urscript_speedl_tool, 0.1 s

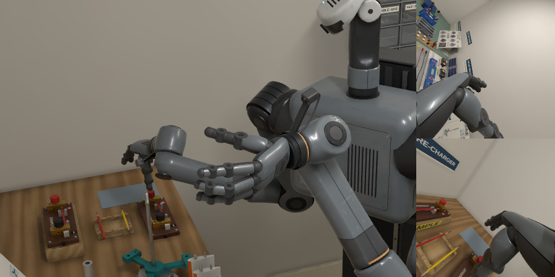R -249 873 1728, -20 94 28, -54 -34 77, 96, tips 17 -13 122, 29 106 123, 6 107 125, -13 40 66. L -28 480 997, -98 -17 7, 11 -23 97, 96, tips 17 13 122, 29 -106 123, 6 -107 125, -18 -107 121. Base. Camera 1819, -3 41 91, 100 6 0

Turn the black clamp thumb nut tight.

halt
